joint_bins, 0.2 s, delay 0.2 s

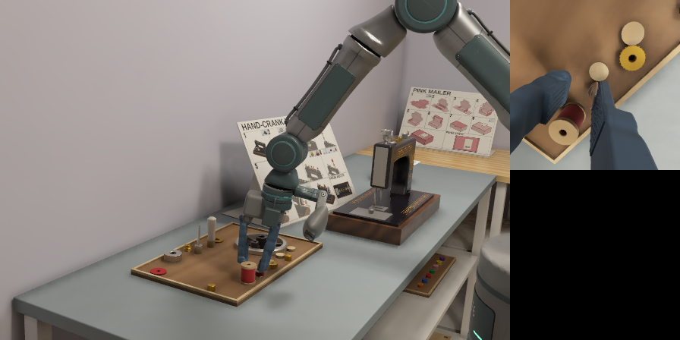R joints 6 41 107 3 23 -99, 602 -57 33, 17 0 -99, -99 1 -17, 27. Torso joints 167. Base. Camera 498 1157 521, 10 -97 -23, -99 -11 5

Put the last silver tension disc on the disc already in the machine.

128 135 113 125 157 131 85 128 128 128 128
